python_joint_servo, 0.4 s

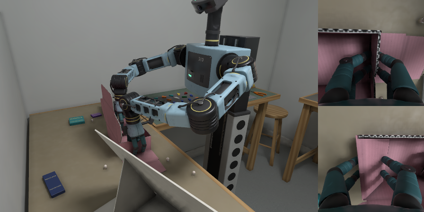R joints 69 33 -80 97 73 -88 -33, 466 -94 50, 1 5 -100, -10 99 5, 44, tips 19 -30 131, 19 30 131, -19 30 131, -19 -31 131. L joints 65 27 -80 91 71 -94 -23, 446 95 18, -10 7 -99, -9 99 8, 0, tips 19 9 131, 19 -4 129, -19 -5 128, -19 9 130. Torso joints 671. Base. Camera 658 822 521, -36 -86 -37, -92 39 1
right.servo_j([1.202, 0.571, -1.391, 1.685, 1.282, -1.533, -0.584])
right.gripper.move(0.044)
right.move_thumb(0.019, -0.030, 0.131)
right.move_index(0.019, 0.030, 0.131)
right.move_middle(-0.019, 0.030, 0.131)
right.move_ring(-0.019, -0.031, 0.131)
left.servo_j([1.138, 0.474, -1.403, 1.585, 1.243, -1.648, -0.394])
left.gripper.move(0.000)
left.move_thumb(0.019, 0.009, 0.131)
left.move_index(0.019, -0.004, 0.129)
left.move_middle(-0.019, -0.005, 0.128)
left.move_ring(-0.019, 0.009, 0.130)
torso.move(0.671)
base.move(0.000, 0.000, 0.000)

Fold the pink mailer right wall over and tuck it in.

right.servo_j([1.221, 0.544, -1.449, 1.648, 1.271, -1.530, -0.576])
right.gripper.move(0.042)
right.move_thumb(0.019, -0.029, 0.132)
right.move_index(0.019, 0.030, 0.132)
right.move_ring(-0.019, -0.029, 0.131)
left.servo_j([1.128, 0.465, -1.403, 1.545, 1.253, -1.634, -0.425])
left.move_thumb(0.019, -0.001, 0.126)
left.move_index(0.019, 0.007, 0.124)
left.move_middle(-0.019, 0.008, 0.123)
left.move_ring(-0.019, -0.009, 0.123)
torso.move(0.669)
